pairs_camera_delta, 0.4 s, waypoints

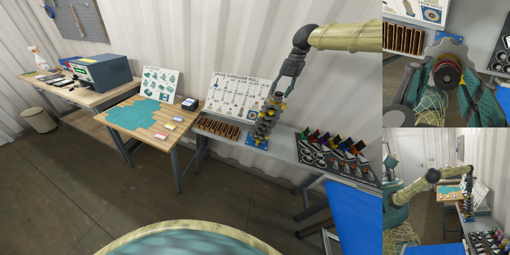R 462 -187 663, 0 76 65, 85 34 -40, 50. Base. Camera 615, 0 -76 -65

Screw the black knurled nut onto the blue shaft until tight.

position x=+1 y=+0 z=+0 rotation rx=+0.1 ry=-24.0 rz=-20.2 grip=-40 | base forward=+0 left=+0 turn_left=+0.0
